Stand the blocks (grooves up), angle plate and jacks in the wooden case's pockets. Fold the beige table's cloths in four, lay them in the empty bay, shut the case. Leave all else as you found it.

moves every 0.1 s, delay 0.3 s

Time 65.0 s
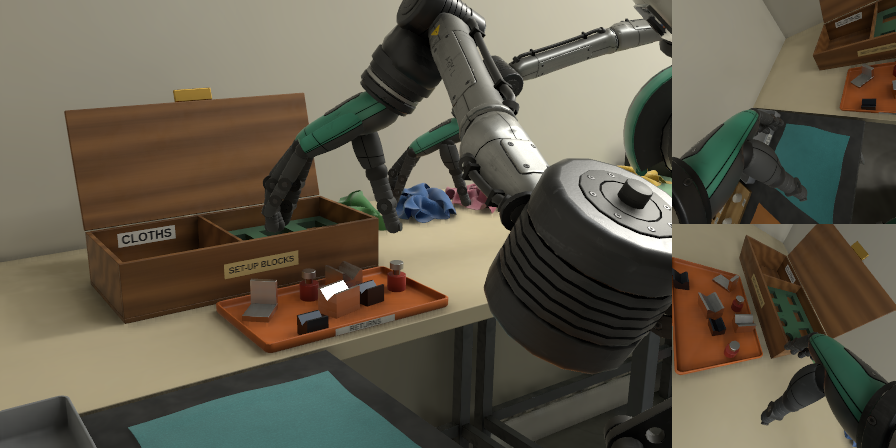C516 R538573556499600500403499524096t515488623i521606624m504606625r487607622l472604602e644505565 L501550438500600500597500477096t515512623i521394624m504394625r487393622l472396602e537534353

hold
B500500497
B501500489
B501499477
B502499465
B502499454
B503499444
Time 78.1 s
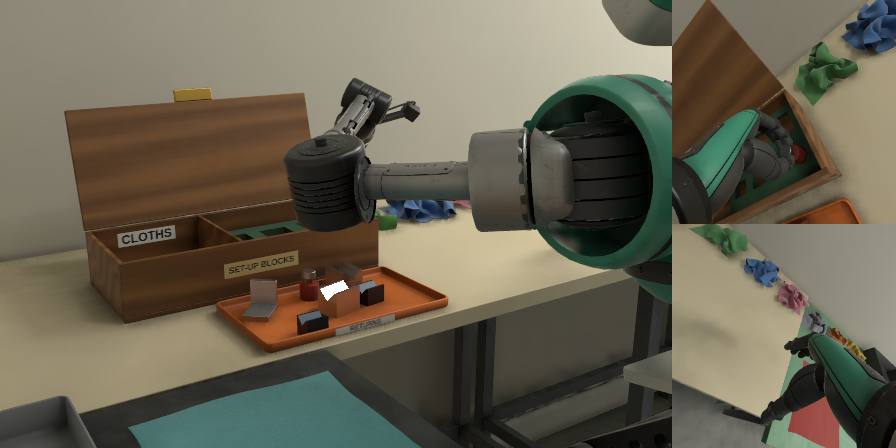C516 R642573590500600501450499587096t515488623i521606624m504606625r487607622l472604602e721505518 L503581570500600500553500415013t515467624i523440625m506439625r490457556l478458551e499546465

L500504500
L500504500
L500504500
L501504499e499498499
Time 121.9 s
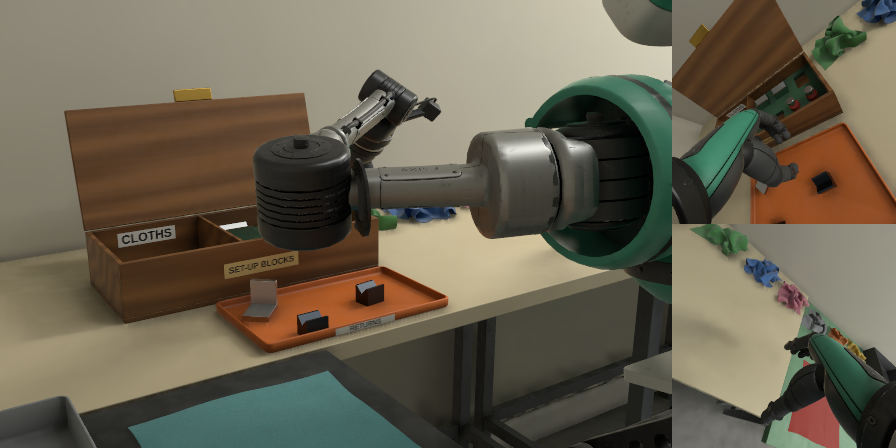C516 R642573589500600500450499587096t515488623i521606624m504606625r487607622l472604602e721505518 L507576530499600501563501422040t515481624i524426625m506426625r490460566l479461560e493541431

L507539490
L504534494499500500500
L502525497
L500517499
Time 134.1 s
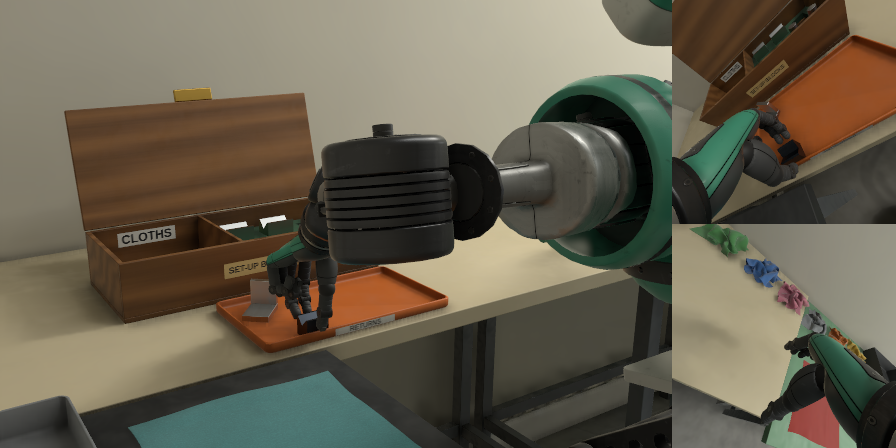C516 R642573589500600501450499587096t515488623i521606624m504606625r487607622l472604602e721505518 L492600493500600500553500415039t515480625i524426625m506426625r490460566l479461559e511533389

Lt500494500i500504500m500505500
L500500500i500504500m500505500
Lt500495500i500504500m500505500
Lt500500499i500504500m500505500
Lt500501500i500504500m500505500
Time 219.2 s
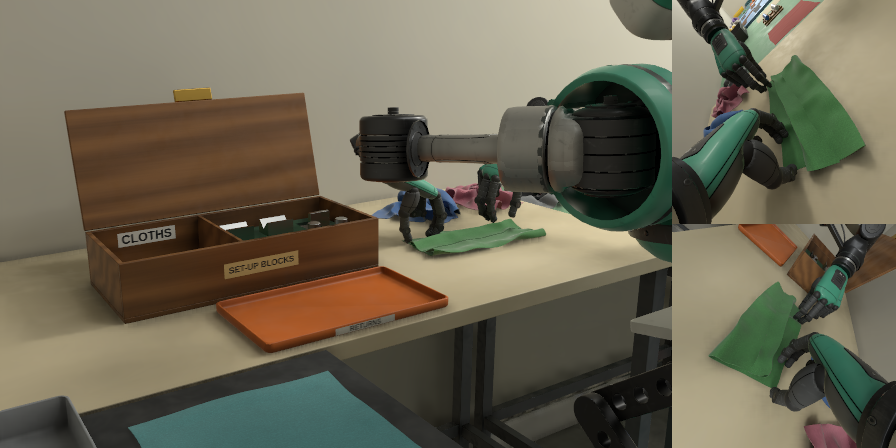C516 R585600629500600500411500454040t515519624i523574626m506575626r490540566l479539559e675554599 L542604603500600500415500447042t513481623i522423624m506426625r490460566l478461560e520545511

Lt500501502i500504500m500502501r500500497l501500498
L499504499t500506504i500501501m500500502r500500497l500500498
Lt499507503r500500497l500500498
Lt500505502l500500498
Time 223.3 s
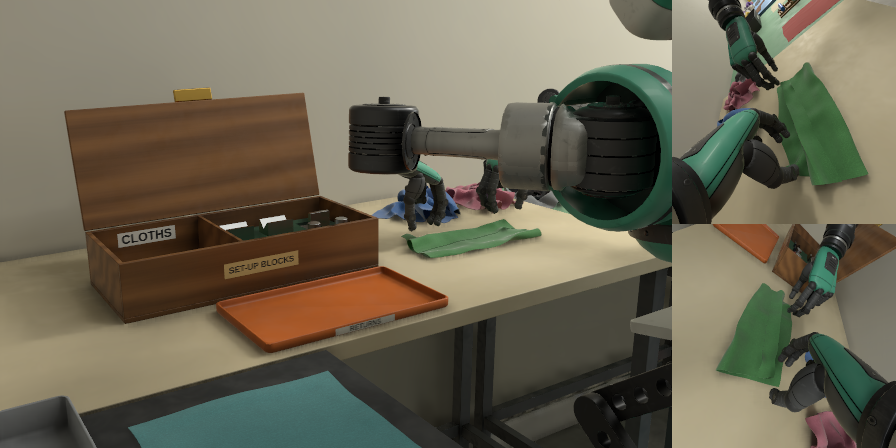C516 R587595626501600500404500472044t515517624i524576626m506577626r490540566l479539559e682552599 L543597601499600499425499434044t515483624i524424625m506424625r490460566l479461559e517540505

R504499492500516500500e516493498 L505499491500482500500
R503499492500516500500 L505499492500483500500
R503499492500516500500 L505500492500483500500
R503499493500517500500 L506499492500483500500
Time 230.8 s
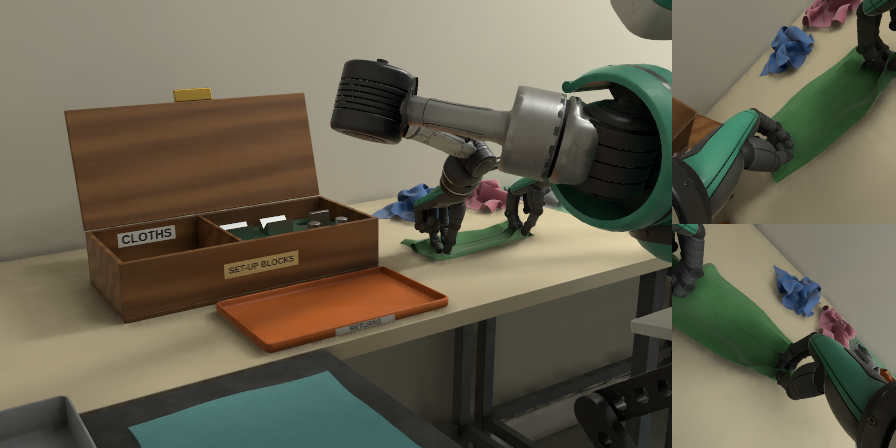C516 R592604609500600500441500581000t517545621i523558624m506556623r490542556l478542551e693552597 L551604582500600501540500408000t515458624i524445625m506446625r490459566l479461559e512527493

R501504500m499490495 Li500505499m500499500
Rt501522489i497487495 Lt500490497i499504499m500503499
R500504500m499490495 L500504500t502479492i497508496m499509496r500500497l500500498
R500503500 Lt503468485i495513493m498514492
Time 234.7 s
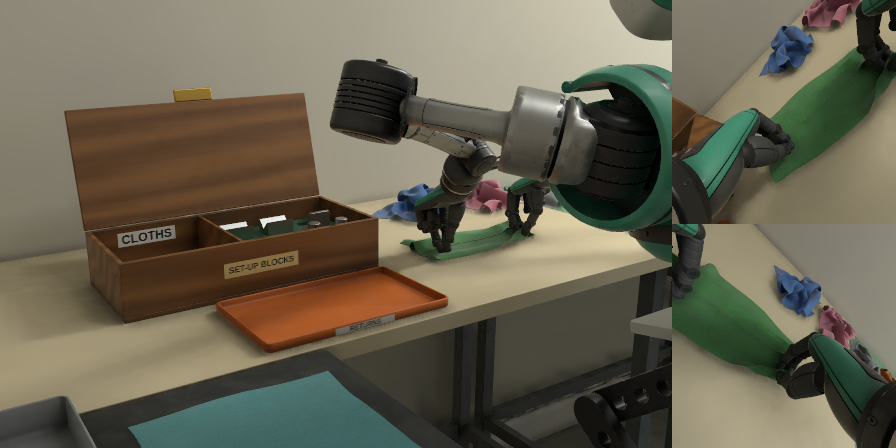C516 R593604609500600500441500581000t517545622i522558625m505555623r490543556l478542551e693552597 L551604582501600500540500408000t516450623i524445626m506449624r490458557l478459552e512527493

R500488499m500490495 L500490498i499495500r500500502
R500488500t502522489 L501490497i500500501r500500501
R500488500 L502492495i500502500r500500501l500500501
R500489500500501500500 L503493494t500501500l500500501
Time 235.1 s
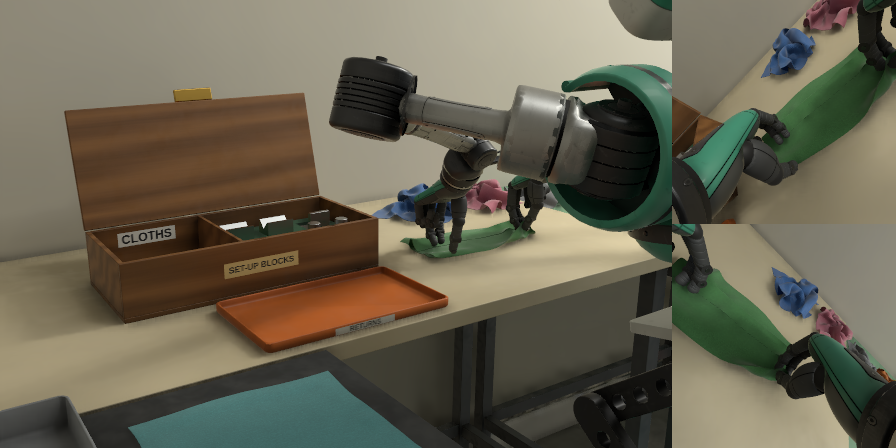C516 R593601609500600500442500581000t517545622i524557625m505555623r490543556l478542551e693551597 L551601582500600500540500408040t515479625i523423625m506426625r490460565l478460557e512526493

R500490500 L503494493
R500492500 L502495494
R500495500 L501497496l501501501
R500497500 L501498498
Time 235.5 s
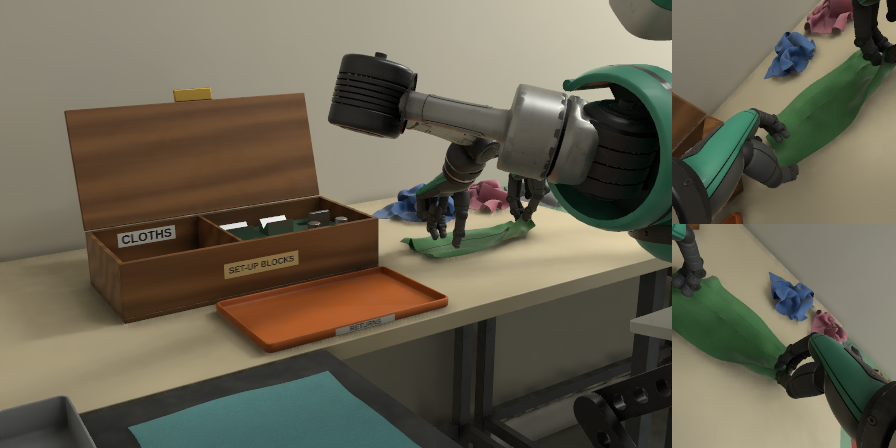C516 R593596609500600500442500582000t517545622i524558625m506555623r490543556l478542551e693550597 L552598580500600500540500408043t515482624i523424625m506424625r490460566l478460559e512525491

hold
hold
hold
hold
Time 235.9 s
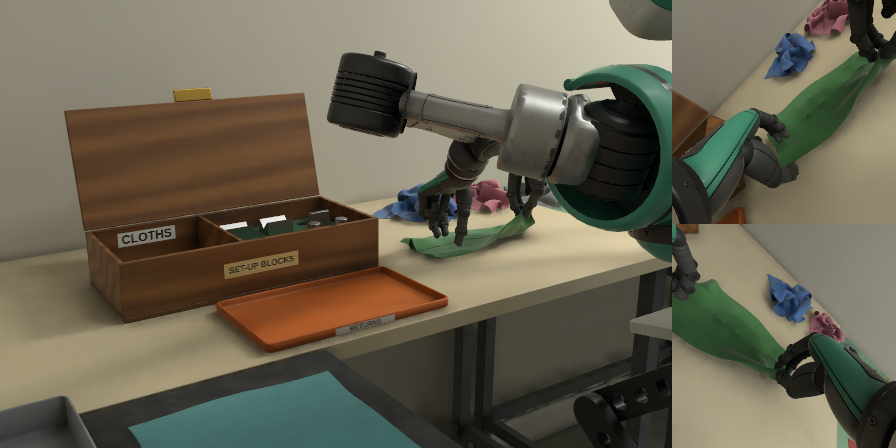C516 R593594609500600500442500582000t517545622i524558625m506555623r490543556l478542551e693549597 L552597578500600500540500408044t515483624i523424625m506424625r490460566l479461560e512524490

L498501501500499500500t500497500i500502500m500502500
L496502502500498500500t500495500i500505500m500505500
L493503503501497501500t500499500i501500500m500500501
L490503505501497501500t501492499i500503500m500503500r500500499l500500499
L488504506501496501500t500499500r499500500l500499500
L488505506501496500500t501494499i500504500m500505499r500500499l500500499
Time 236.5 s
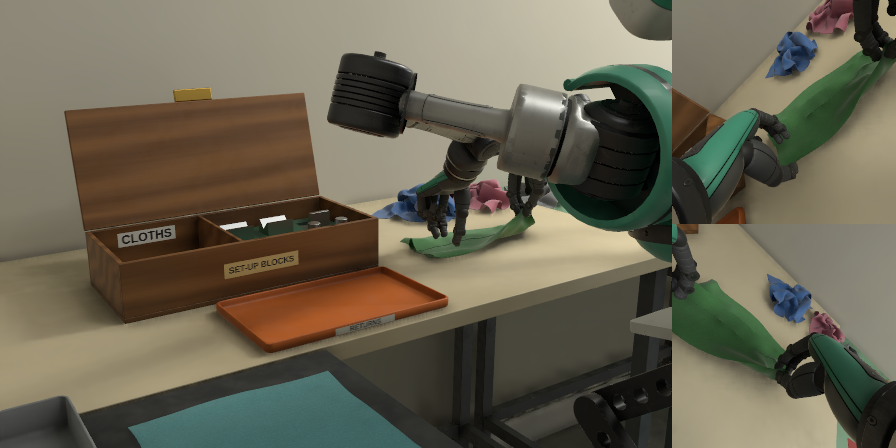C516 R593594609500600500442500582000t517545622i524558625m506555623r490543556l478542551e693549597 L551597579500600500541500409037t515479624i523427625m506427625r490460566l479461560e512525490

L491508504t501486497i499508499m500509498r500500497l500500498e500500501
L493510503501499500500t500501500i501500500m500500501r501500500l500500501
L497508502i500498500m500497501r500500501l500500501
L499507501t499509502
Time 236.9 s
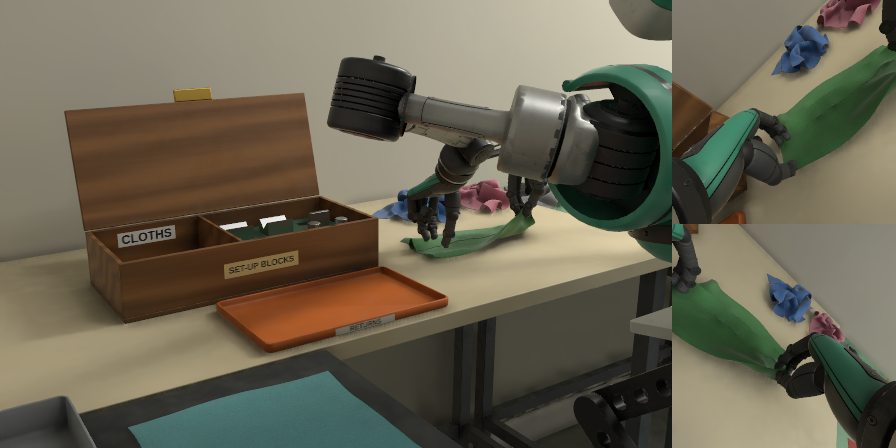C516 R593594609500600500442500582000t517545622i524558625m506555623r490543556l478542551e693549597 L547599581499600501546502411030t515475624i523430625m506430625r490460566l479461559e512526490

hold
hold
L500499500
hold
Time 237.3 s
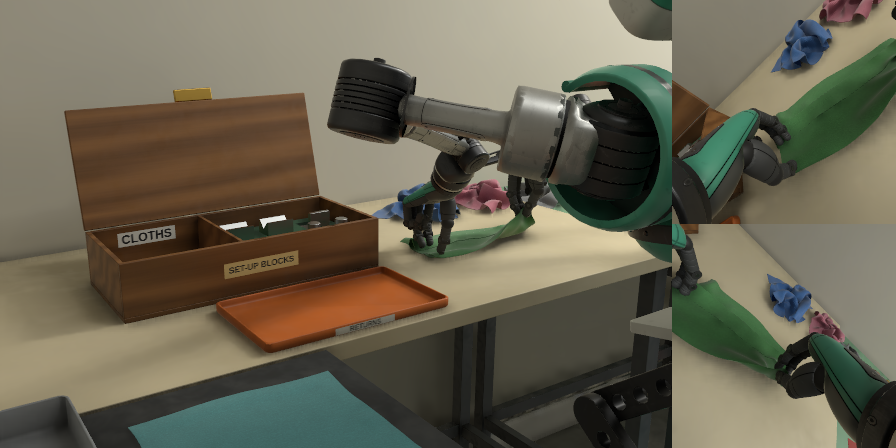C516 R593594609500600500442500582000t517545622i524558625m506555623r490543556l478542551e693549597 L545602582499600502546502411033t515477624i523429625m506429626r490460566l479461559e512526491

hold
L500501500
L500502500
L500504500
L500505500
L500505500
L500505499
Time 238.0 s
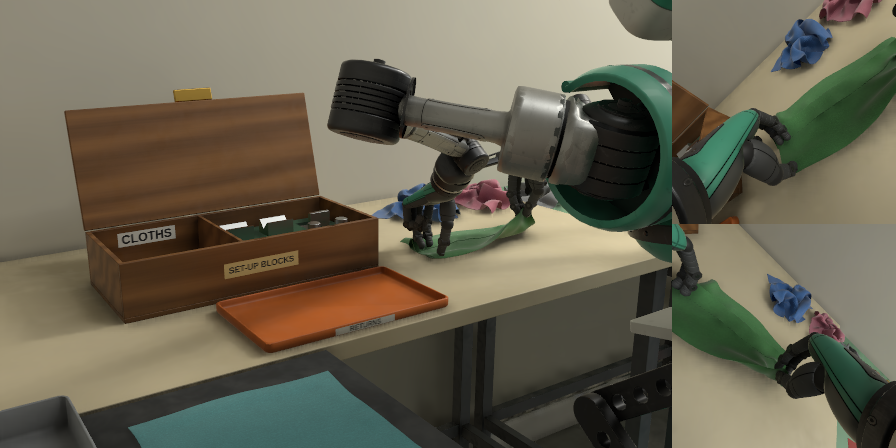C516 R593594609500600500442500582000t517545622i524558625m506555623r490543556l478542551e693549598 L545603582499600502546502411034t515478624i523429625m506429626r490460566l479461559e512527491

L500505499
hold
Li501499501
hold
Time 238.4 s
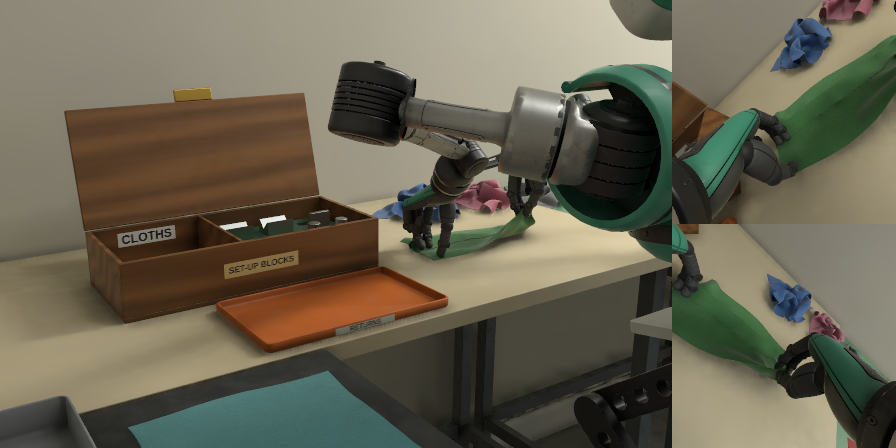C516 R593594609500600500442500582000t517545622i524558625m506555623r490543556l478542551e693549597 L545604582499600502546503411033t515478624i523429625m506429625r490460566l479461559e512527492

Lt500494500i500504500m500504500
Li500506500
Lm500505500
Lt501495500i500505500m500504500
Lt501495500i500506500m500504501
L500504499t501494500i500506500m500504501
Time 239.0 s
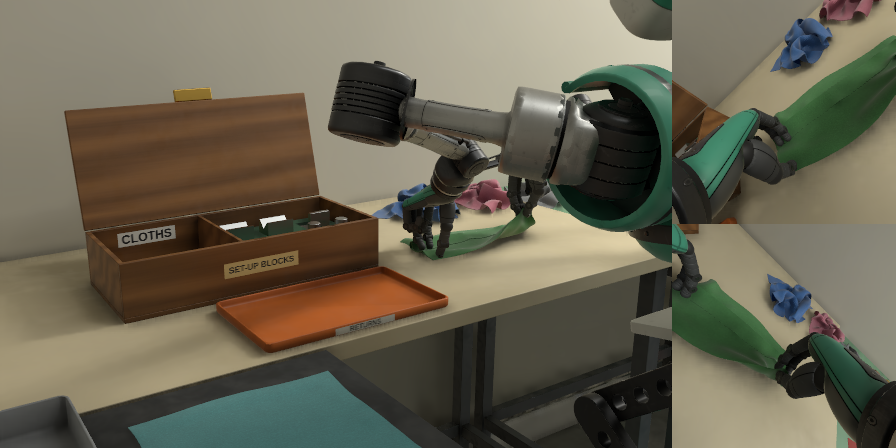C516 R593594609500600500442500582000t517545622i524558625m506555623r490543556l478542551e693549597 L545604582499600503546503411028t514474624i524432625m506432625r490460566l479461559e512528492

Lt500494499i500506499m500505500
Lt500494500i500507500m500505500
L500505498499500500500t500494500i500506500m500505500
Lt500494500i500506500m500505500
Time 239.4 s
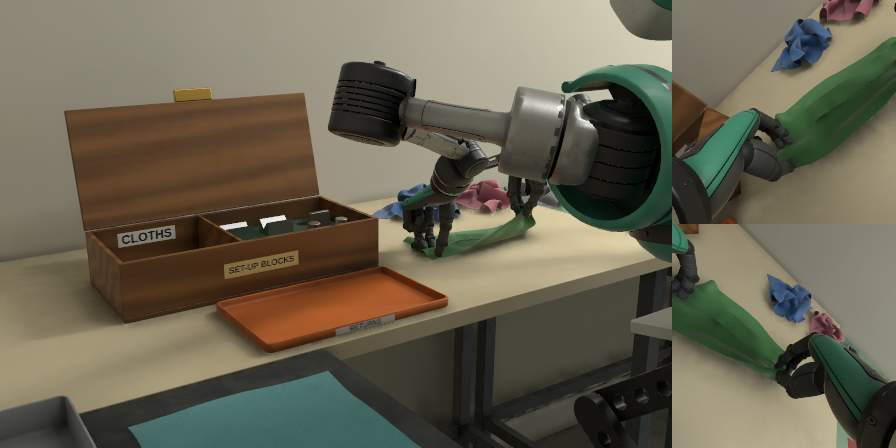C516 R593594609500600500442500582000t517545622i524558625m506555623r490543556l478542551e693549597 L545604582499600503546503411019t515471625i524438626m506436625r490460566l479461559e512527492

Lt500493499i500507499m500505500
Lt500492499i500507499m500505500
Li500506499m500505500
Lt500496499i500505499m500505500
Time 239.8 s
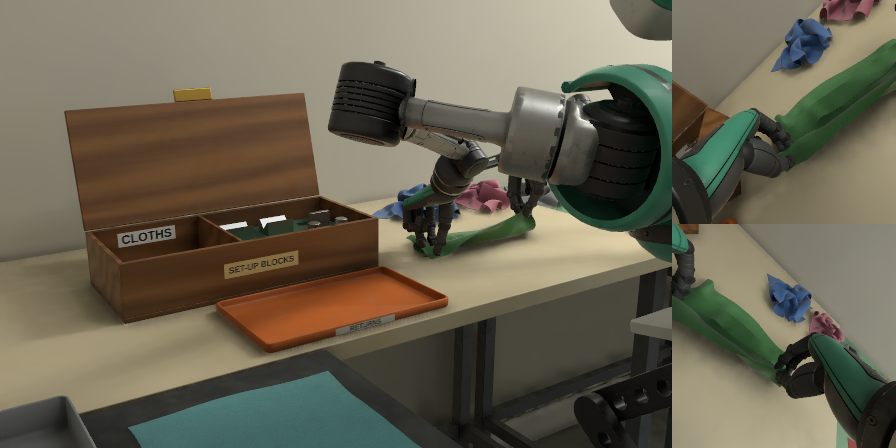C516 R593594609500600500442500582000t517545622i524558625m506555623r490543556l478542551e693549598 L545604582498600503546503411009t515467625i524444626m507441625r490460566l479461559e512527492

L501505499t501490497i499504499m499504499
Lt502476491i496510496m499509495r500499498l500500498
Lt504465484i494515493m498514492r500500497l501500497
L500504498t505462481i494517492m498515491
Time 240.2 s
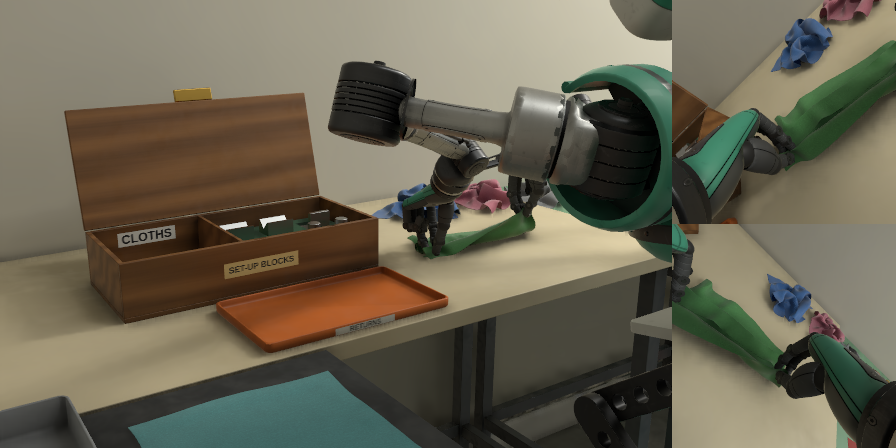C516 R593594609500600500442500582000t517545622i524558625m506555623r490543556l478542551e693549597 L545603582498600503546503411002t515464626i525450626m507446626r490460566l479461559e512527492

Lr500500497l501499497
Li493516492r500500497
Li493517492l500500498
Lr500500497l500500498
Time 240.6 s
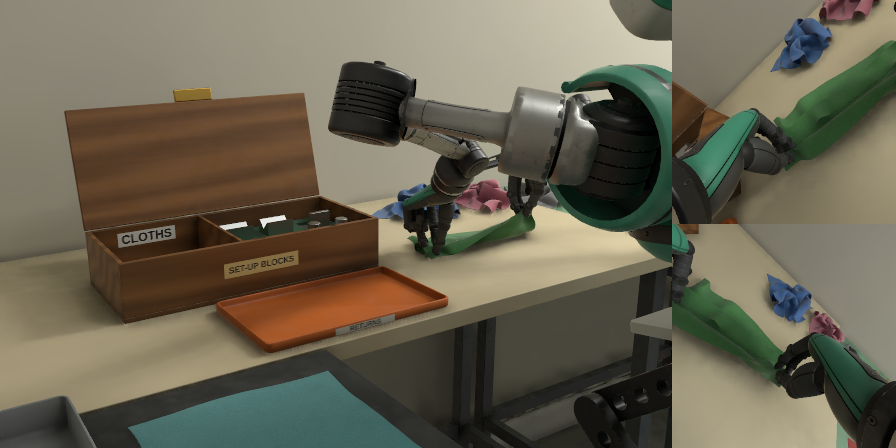C516 R593594609500600500442500582000t517545622i524558625m506555623r490543556l478542551e693549598 L545604582499600502546503411000t515463625i526451625m506448625r490460563l479461557e512527492

Ll500500498
Lr500499497l500499498
R499498501 L500501500l500499498
R499495503 L500498500499499500500
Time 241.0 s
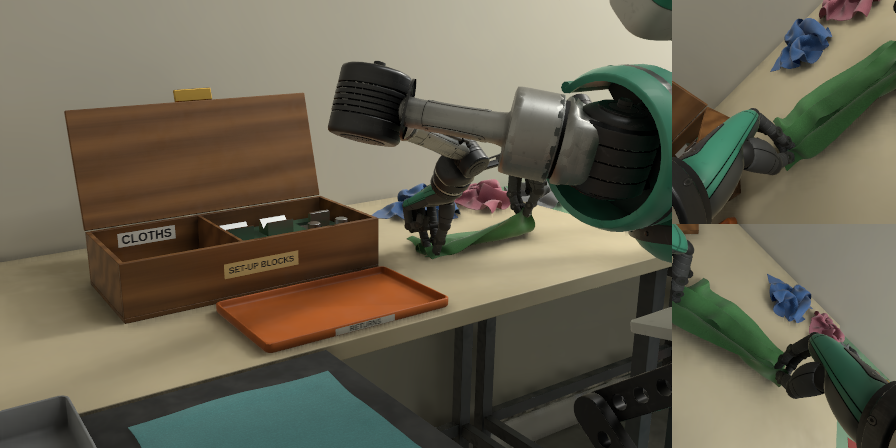C516 R593594609500600500442500582000t517545622i524558625m506555623r490543556l478542551e693549597 L545604582499600502546503411000t516463625i525449626m509448624r490460560l479460554e512527491

R497491505500501500500 L500490501r499499499l500499499
R496486507 L500482501499499499500l500499499
R495480509500502500500 L499473503498499499500m496514493r500499499
R495476511 L497468505498499499500r500499499
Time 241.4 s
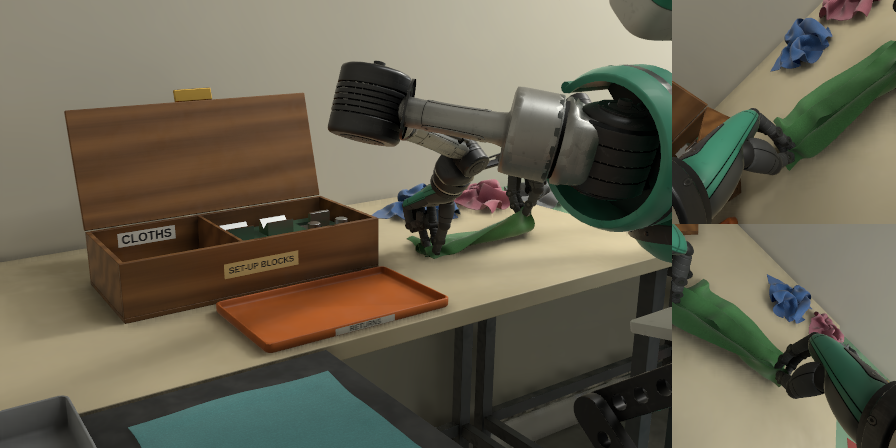C516 R593593609500600500442500582000t517545622i524558625m506555623r490543556l478542551e692549598 L545603582499600502546502411000t516463625i525449626m509448624r490459557l478459552e512527492

R494474512e491487503 L497465508499499499500e504484500
R494474512500501500500 L495466509500498500500m497514492r500499499
R494473512500502500500 L495466511500498500500
R494473512 L494467512
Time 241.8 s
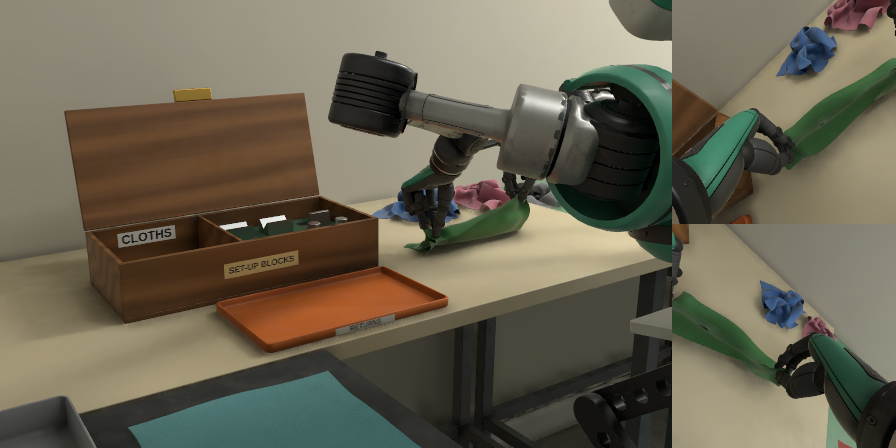C516 R591586613500600500444500583000t517545622i524558625m506555623r490543556l478542551e690547598 L545594583500600500548500412000t515463625i525450626m508449624r490458556l478458551e512524491

R494473512501501500500 L494467512500499500500
R494473512501501500500 L493467512500499500500e506486504
R495473512500502500500 L493466512500498500500
R495473511 L494467512
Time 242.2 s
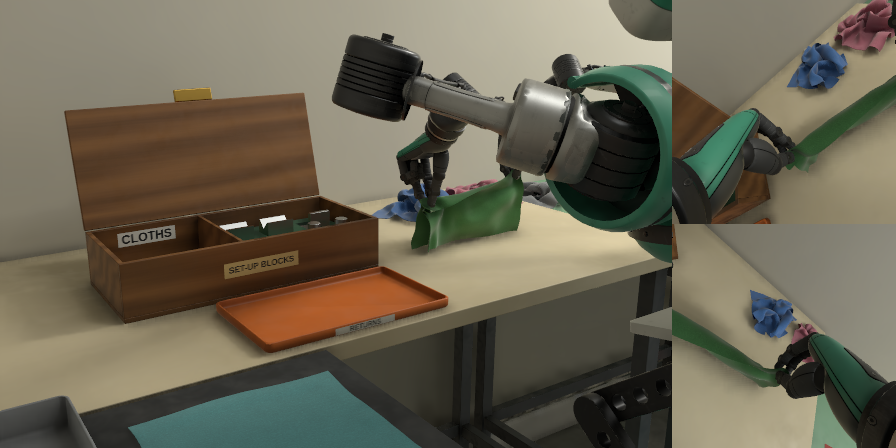C516 R588575618500600499446501584000t517545622i524558625m506555623r490543556l478542551e686542600 L543581588500600500550500413000t515463625i525450626m508449624r490457556l478458551e514519491

R495478510500501500500 L496473510
R496482508 L496478508500499500500
R497488506501501500500 L497484505
R499492503 L498490503
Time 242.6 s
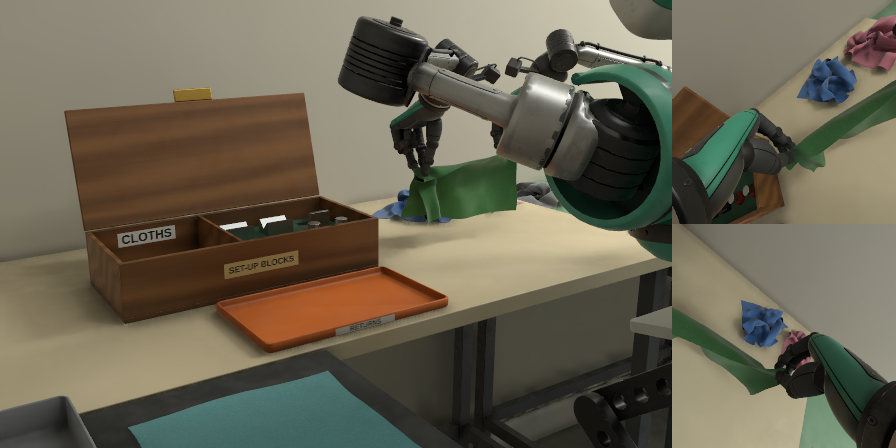C516 R586565623500600499447501585000t517545622i524558625m506555623r490543556l478542551e682538600 L540567592500600499552499414000t515463625i525450626m508449624r490457556l478458551e516514493

R499496501
R500498500
hold
hold
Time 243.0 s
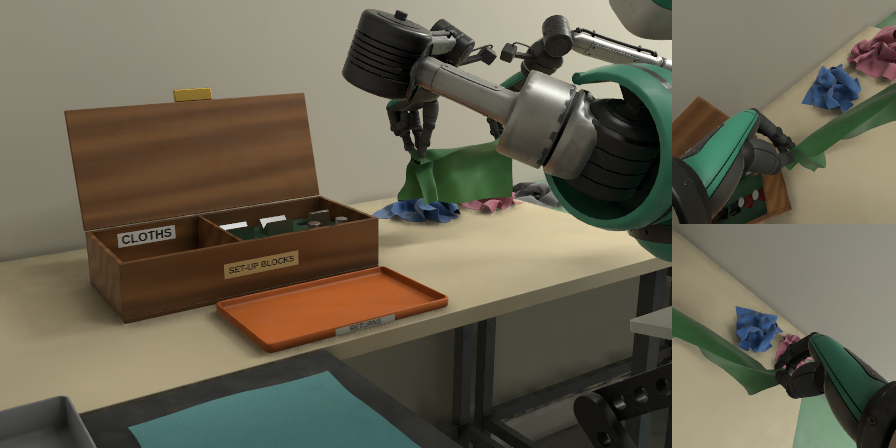C516 R585559625500600500448500585000t517545622i524558625m506555623r490543556l478542551e680536600 L539561595500600499552499415000t515463625i525450626m508449624r490457556l478458551e517512495

hold
hold
hold
hold
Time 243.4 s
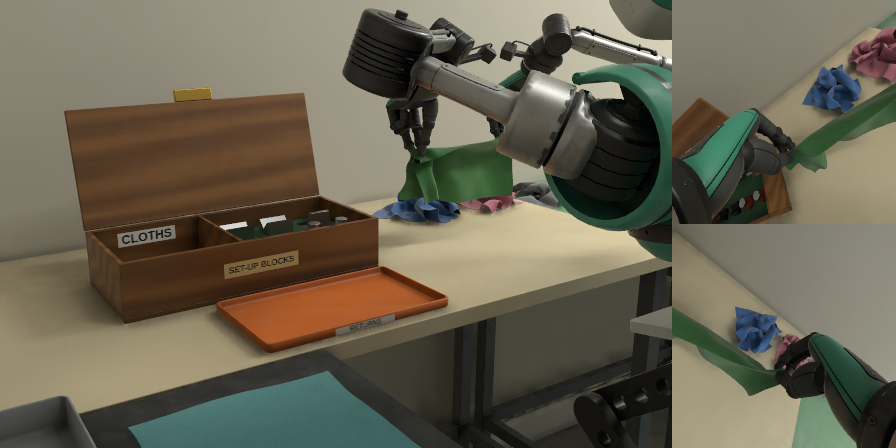C516 R585559625500600500448500585000t517545622i524558625m506555623r490543556l478542551e680535600 L539560595500600499552499415000t515463625i525450626m508449624r490457556l478458551e517512495

hold
hold
hold
hold
